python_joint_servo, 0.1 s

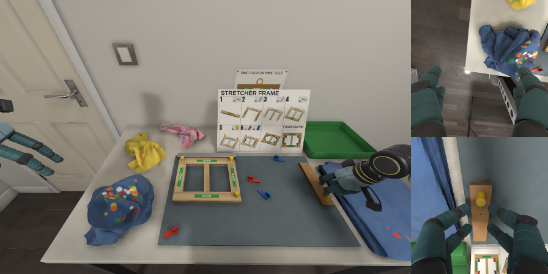R joints 66 112 -82 121 86 -59 -71, 348 -490 870, 24 -3 -97, 14 99 0, 25, tips 19 -20 131, 19 20 131, -19 20 131, -19 -20 131. L joints 118 77 -91 107 -76 113 -58, 399 371 1083, 0 0 -100, 0 -100 0, 112, tips 19 66 131, 19 -66 131, -19 -66 131, -19 66 131. Torso joints 650. Base. Camera 135 -12 1358, 74 -11 -66, -14 -99 0
right.servo_j([1.148, 1.956, -1.432, 2.104, 1.495, -1.034, -1.235])
right.gripper.move(0.025)
right.move_thumb(0.019, -0.020, 0.131)
right.move_index(0.019, 0.020, 0.131)
right.move_middle(-0.019, 0.020, 0.131)
right.move_ring(-0.019, -0.020, 0.131)
left.servo_j([2.052, 1.345, -1.586, 1.861, -1.324, 1.972, -1.005])
left.gripper.move(0.112)
left.move_thumb(0.019, 0.066, 0.131)
left.move_index(0.019, -0.066, 0.131)
left.move_middle(-0.019, -0.066, 0.131)
left.move_ring(-0.019, 0.066, 0.131)
torso.move(0.650)
base.move(0.000, 0.000, 0.000)

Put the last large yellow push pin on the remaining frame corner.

right.servo_j([1.121, 1.935, -1.471, 2.100, 1.454, -0.977, -1.207])
right.gripper.move(0.024)
right.move_thumb(0.019, -0.021, 0.131)
right.move_ring(-0.019, -0.021, 0.131)
